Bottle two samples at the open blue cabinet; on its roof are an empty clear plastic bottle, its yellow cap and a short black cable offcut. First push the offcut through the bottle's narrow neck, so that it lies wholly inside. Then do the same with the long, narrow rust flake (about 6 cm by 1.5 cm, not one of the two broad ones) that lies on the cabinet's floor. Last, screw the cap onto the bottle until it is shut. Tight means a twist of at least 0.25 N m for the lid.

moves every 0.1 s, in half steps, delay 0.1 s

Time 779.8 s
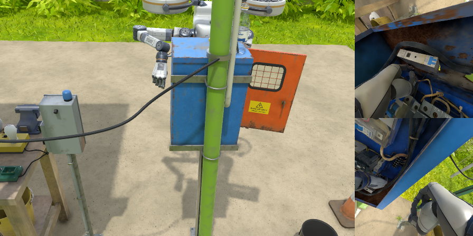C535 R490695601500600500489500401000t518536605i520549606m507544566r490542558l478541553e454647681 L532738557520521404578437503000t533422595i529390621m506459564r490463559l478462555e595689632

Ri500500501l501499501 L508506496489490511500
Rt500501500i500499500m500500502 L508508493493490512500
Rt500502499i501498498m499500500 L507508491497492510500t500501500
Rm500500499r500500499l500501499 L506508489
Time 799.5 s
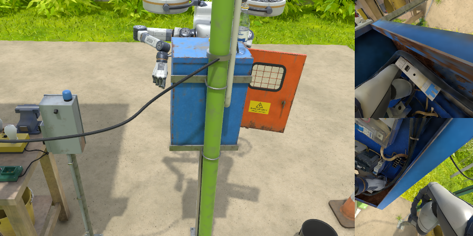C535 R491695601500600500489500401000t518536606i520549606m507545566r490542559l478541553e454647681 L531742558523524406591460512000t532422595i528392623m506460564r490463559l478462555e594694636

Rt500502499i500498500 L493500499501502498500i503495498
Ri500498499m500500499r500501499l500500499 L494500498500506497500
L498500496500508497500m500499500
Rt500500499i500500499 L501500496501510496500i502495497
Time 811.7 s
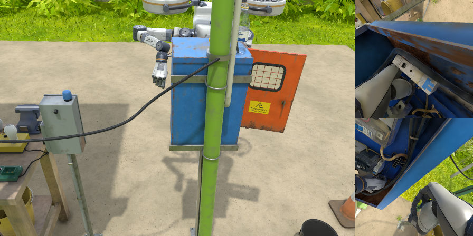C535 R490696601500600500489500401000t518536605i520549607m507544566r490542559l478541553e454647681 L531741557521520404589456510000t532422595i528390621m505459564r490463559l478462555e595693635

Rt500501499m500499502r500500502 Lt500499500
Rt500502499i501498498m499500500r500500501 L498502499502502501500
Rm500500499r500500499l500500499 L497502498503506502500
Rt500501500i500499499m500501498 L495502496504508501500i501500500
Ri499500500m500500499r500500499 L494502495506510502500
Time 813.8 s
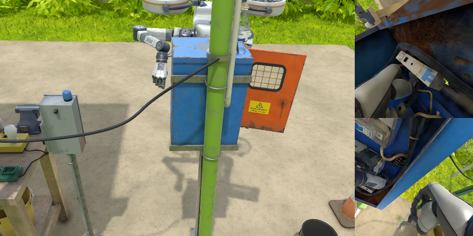C535 R490695601500600500489500401000t517536605i520549607m507545566r490542558l478540553e454647681 L526741555500530405593464488000t533422594i529390621m505459564r490463559l478462555e600689631

Rt500501500m500500502r500499502 L495506496498508499500
Rt500502499i500498499m500501500r499500500 L501506498498504496500
Rm500500499r500501499l501500499 L506504499498498496500
Rm500500498r500501498 L510502500498494496500t500500501
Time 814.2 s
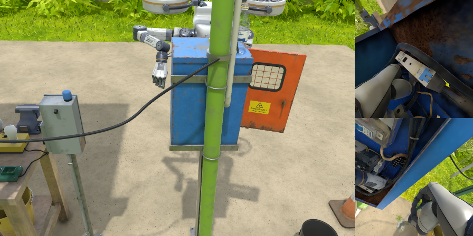C535 R490695601500600500489500401000t517537605i520549606m507544566r490542559l478541554e454647681 L526742555497530405592464486000t532422594i529390621m505459564r490463559l478462555e599689631

Rt500500501i500500501m500500499 L512500501499492494500
Rm500500501r500500501l500500501 L509498505498488496500
L508498506498486496500t501501501
Rt500502499i500498498 L507500508498484496500
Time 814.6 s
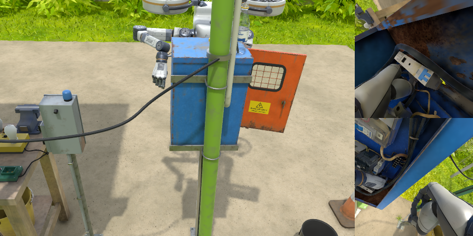C535 R490695601500600500489500401000t517536606i520549607m507544566r490542559l479540553e454647681 L528742556505529404592461493000t532422595i529390621m505459564r490463559l478462555e600690631

Rm500500499r500500499l500500499 L508498506497486495500
L508498506497488495500i500501501
Rt501500500i500500501 L508498503498490493500t499500499
Ri500500501m500500501r500500501l501500501 L503498502499494494500
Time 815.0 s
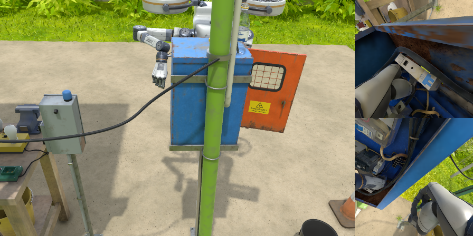C535 R490695601500600500489500401000t517537605i520549606m507544566r490542559l478540553e454647681 L530742557515527405590457503000t533422595i529390621m505459564r490463559l478462555e598691633

Ri500499500
Rt500501500i500499499m500500502 Li501500500
Rt500502499i500498498m499500500
Rm500500499r500500499l500500499 Li500499499
Rt500501499i500499499m500500498r500500498 L498496499497504495500i500499499
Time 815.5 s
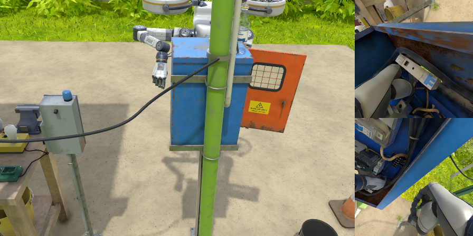C535 R490695601500600500489500401000t518536605i520549606m506544567r490542560l479540554e454647681 L531741558518526405590456504000t532422594i529390622m505459564r490463559l478462555e598691633

Ri500501500m500500499r500500499 L496494499492508491500
Ri500501500m500500501r500500501l500500501 L498494499491504493500
Ri500499500m500500502 L500496500490498497500i500501500
Rt500502499i500498499 L500500497493494499500
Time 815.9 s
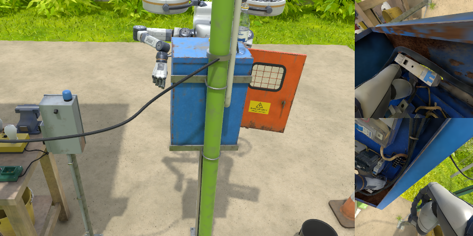C535 R490695601500600500489500401000t518536605i520550607m507544566r490542559l478540554e454647681 L530740557516520403587452505000t532422594i529389621m505459564r490463559l478462555e597691633

Rm500500499r500500499l500500499 L501502496494494501500
L502502494496496499500i500501501
Rt500500501i500499500 L501502493498496499500
Rm500500501l501500500 L499504494500496500500
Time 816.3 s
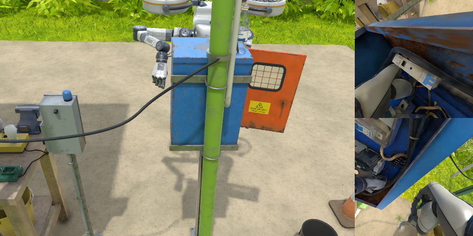C535 R490695601500600500489500401000t518537605i520549606m507544566r490542559l478540553e454647681 L531740556520516403587452510000t532422593i529390621m505459564r490463559l478462555e594692634

Rr500500501l501500501 L501506496502496501500t500500502
Rt500501499m500500502 L501504496503498502500
Rt500502499i500498499m499500500 L501502498503502502500t501501502i500499500
Rm500500499r499500499l500500499 L502500501505504504500t500501502
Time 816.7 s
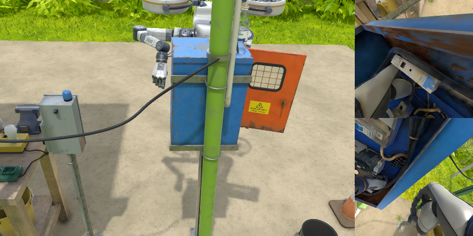C535 R490695601500600500489500401000t517536606i520549607m507544567r490542560l479540554e454647681 L530741556521518404587453510000t533421594i528392622m505459564r490463559l478462555e594692634

Rt500501499i500499499m500501498r499501498l500501499 L500502503505504504500i500498499
Rt501500500m500500499r500500499 L499502504505504504500t500500501
Rm500500501r500500501l500500501 L501502506506504505500t500500499i501498499
L499500507506504505500
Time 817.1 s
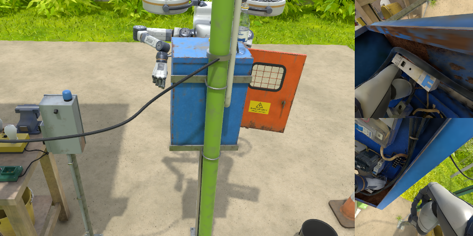C535 R490696601500600500489500401000t518536605i520549607m507544566r490542558l478541553e454647681 L531742557517522404589455506000t533422596i528391622m505459564r490463559l478462555e597692633

Rm500500502 L499500507506502502500
Rt500501500 L498502506506502502500
Rt500502499i500498499 L498502506
Rm500500499r500500499l501500499 L499500504503500502500
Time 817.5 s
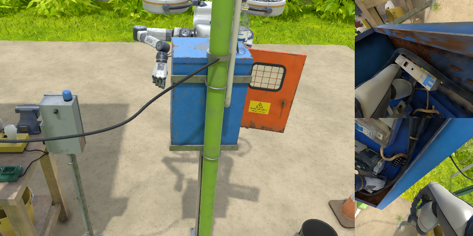C535 R490695601500600500489500401000t518536606i520549607m507544567r490542560l478541554e454647681 L530742558515526405590457502000t533422594i528390622m505459564r490463559l478462555e599692633

Rt500501499i500499499m500500498r500500498 Li501499499
Ri500500499m500500499r500500499 L500502500501500498500
Ri500500499m500500501r500500501l500500501 Li501499499
Ri500500501
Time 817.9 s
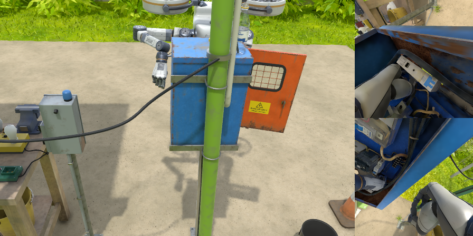C535 R490695601500600500489500401000t518536605i520549606m507544566r490542559l479541553e454647681 L530742559515528405590457502000t533422594i528390621m505459564r490463559l478462555e599692633

Ri500499500
Rt500502499i500498499 Li502500500
Rt500502500m500500499r500500499l501500499 L500496500
Rt500501500i500499499m500500498r500500498 L500492500498498499500
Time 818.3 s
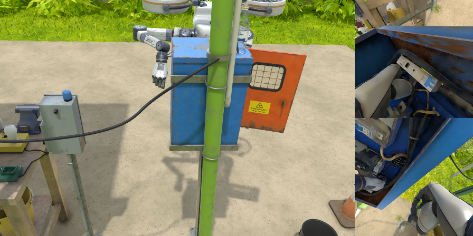C535 R490695601500600500489500401000t518537605i520549607m507544567r490542560l478541554e454647681 L530742559515528405590457502000t533422594i528390621m505459564r490463559l478462555e599692633

Rt500500501m500500499r500500499 L498492499497504498500i501499500
Rm500500501 L492496497496514499500i499500500
Rr500500501l500500501 L491498495497520500500
L491498495497520500500
